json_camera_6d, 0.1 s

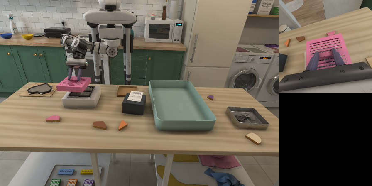R -383 -85 948, -8 95 -29, -100 -7 4, 43. Base. Camera 567, 3 -87 -50
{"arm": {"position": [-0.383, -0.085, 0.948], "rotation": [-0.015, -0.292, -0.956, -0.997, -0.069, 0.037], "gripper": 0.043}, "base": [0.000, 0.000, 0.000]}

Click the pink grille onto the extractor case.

{"arm": {"position": [-0.357, -0.068, 0.972], "rotation": [0.006, -0.295, -0.956, -0.999, -0.036, 0.005], "gripper": 0.033}, "base": [0.000, 0.000, 0.000]}
